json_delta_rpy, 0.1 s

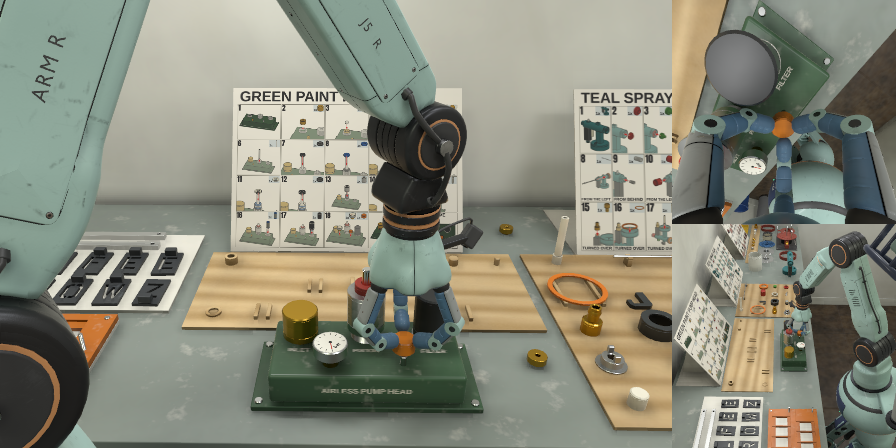R 228 -309 81, 0 -1 -100, -100 -3 0, 22, tips 0 -20 133, 16 9 133, -15 9 133. Base. Camera -301 -240 501, 89 2 -45, 2 -100 0

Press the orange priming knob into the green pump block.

{"arm": {"position": {"x": 0.4, "y": 0.3, "z": -2.8}, "grip": 0.05}}
